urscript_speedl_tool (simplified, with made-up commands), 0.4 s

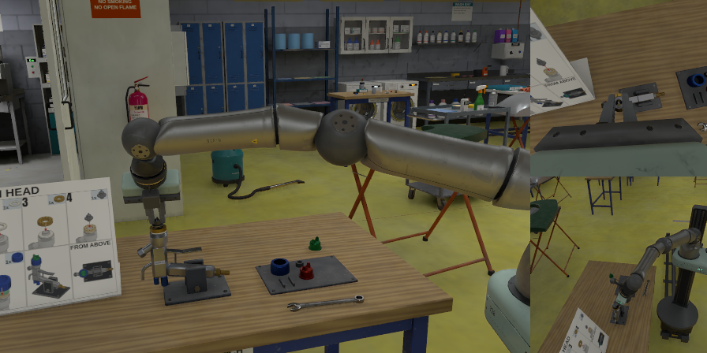R -243 344 957, -7 86 50, 99 0 15, 12. Base. Camera 1383, -1 26 97, 100 2 0

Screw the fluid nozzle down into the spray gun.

speedl(in_tool([-0.001, -0.001, -0.001, 0.00, 0.00, 0.01]), a=5)
rq_move(190)
set_base([0.000, 0.000, 0.000])
